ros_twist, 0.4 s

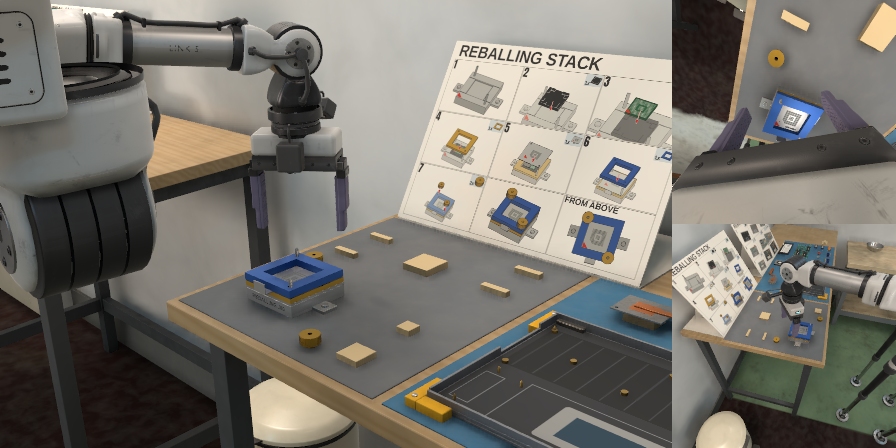R 556 363 87, -1 -1 -100, 81 -58 0, 98. Base. Camera 189 -650 471, 36 87 -34, 92 -40 -5

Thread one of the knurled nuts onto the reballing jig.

twist: {linear: {x: 0.063, y: 0.091, z: -0.063}, angular: {x: 0.00, y: 0.01, z: 1.16}}
gripper: {position: 0.047}
cmd_vel: {linear: {x: 0.000, y: 0.000}, angular: {z: 0.000}}
